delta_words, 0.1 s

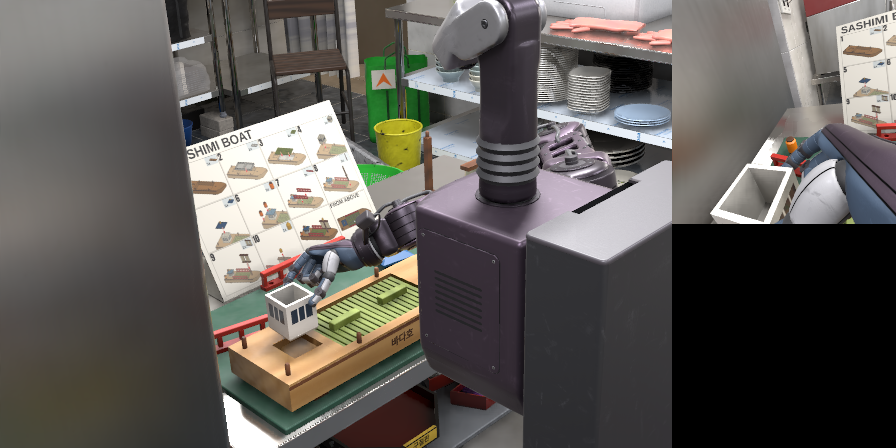R -109 701 1277, -62 57 -54, -66 0 75, 38, tips 12 1 104, 13 65 106, 5 37 53, -9 35 47, -18 35 43. Base. Camera 1673, -3 42 91, 100 7 0

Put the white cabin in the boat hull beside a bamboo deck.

R right 4 down 13 near 9 ccw 3 close 15t500509501i501492499m500500500r500500500l500500500
